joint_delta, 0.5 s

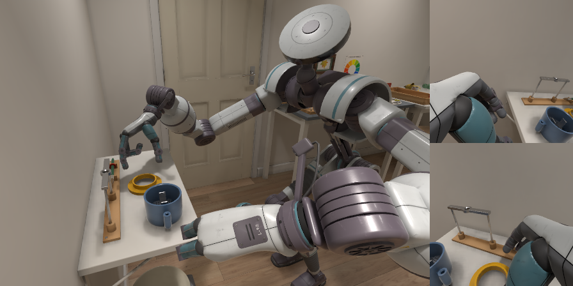R joints 89 22 -34 102 50 -80 54, 829 35 959, -3 58 -82, 99 11 4, 58, tips 21 4 153, 21 112 155, 9 54 93. L joints 81 75 -28 93 110 -61 23, 756 464 1014, 1 -70 -71, -100 -2 0, 36, tips 21 -30 154, 30 -86 155, 6 -86 155. Torso joints 291. Base. Camera 878 785 1352, -34 -84 -42, -93 38 1

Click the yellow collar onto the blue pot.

R479507518516473490567501t500500500i500500500m500500500 L500500500500500500500501t500500499i500500500m500500500
